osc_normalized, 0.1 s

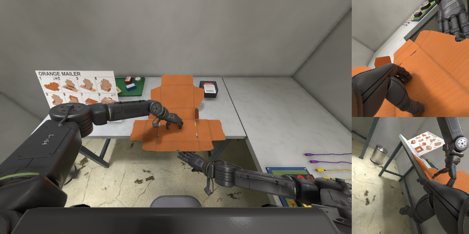R 297 -80 819, 10 11 -99, 64 76 15, 81, tips 20 23 103, 22 121 81, 4 129 85, -15 122 82, -31 103 72. L 509 10 865, 1 -1 -100, -9 100 -1, 60, tips 13 -2 105, 18 -75 106, 3 -75 105, -11 -76 102, -23 -77 91. Base. Head 0 52. Camera 124 -1 1450, 62 0 -78, 0 -100 0

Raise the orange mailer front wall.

[0.038, 0.012, 0.076, -0.039, 0.040, 0.003, -1.00, 0.000, 0.000, 0.000, 0.000, 0.000, 0.000, 0.000, 0.000, 0.000, 0.000, 0.000, 0.000, -0.004, 0.002, -0.007, 0.000, 0.000, 0.000, 0.000, 0.000, 0.000, -0.48, 0.000, -0.006, 0.003, 0.000, 0.000, 0.000, 0.003, -0.009, -0.004, 0.000, 0.000, 0.000, 0.000, 0.000, 0.000, 0.000, 0.000, 0.000, 0.000, 0.000]
